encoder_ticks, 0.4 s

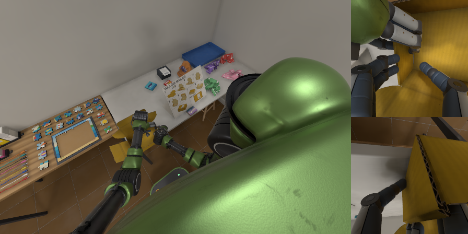R joints -20 -12 94 -46 -66 -58, 483 -152 24, 49 16 -86, -24 97 4, 5, tips 0 -12 145, 12 13 145, -12 7 143. L joints -37 22 69 -14 -95 -62, 504 -122 80, -1 -44 -90, 15 89 -43, 35, tips 0 27 145, 12 -25 146, -12 -26 147. Torso joints 716. Base. Camera 86 -41 925, 41 -30 -86, -59 -80 0
1816,1915,3116,1526,1298,1390,5,0,-12,145,12,13,145,-12,7,143,1633,2295,2837,1888,965,1345,35,0,27,145,12,-25,146,-12,-26,147,716,0,0,2048

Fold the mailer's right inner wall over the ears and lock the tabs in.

1815,1915,3112,1521,1302,1398,0,0,8,135,12,11,146,-12,-14,129,1629,2292,2831,1893,963,1389,37,0,27,145,12,-27,147,-12,-26,147,716,0,0,2048
